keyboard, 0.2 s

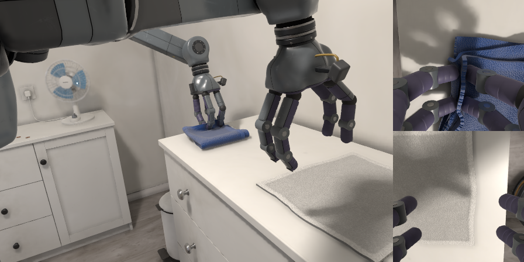R 177 216 520, 15 99 7, -91 16 -38, 99, tips 22 -59 176, 22 59 176, -22 59 176, -22 -59 176. L 23 335 1062, 13 96 -24, 46 -27 -84, 3, tips 22 13 173, 22 -9 172, -22 -10 172, -22 11 173. Camera 1313, -3 31 95, 99 10 0

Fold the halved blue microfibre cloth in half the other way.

L> s1 x3 ring 0 0 -1
